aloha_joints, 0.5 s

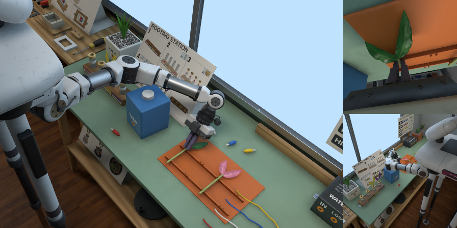R joints -15 77 96 73 71 98 120, 670 -230 36, -57 -1 -82, 2 -100 0, 7. Torso joints 670. Base. Camera -19 -808 1156, 49 49 -72, 75 -66 6
[-0.268, 1.343, 1.677, 1.273, 1.235, 1.713, 2.096, 0.06, 0.670, 0.000, 0.000, 0.000]

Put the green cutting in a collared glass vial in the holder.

[-0.328, 1.404, 1.644, 1.401, 1.218, 1.729, 2.035, 0.00, 0.670, 0.000, 0.000, 0.000]
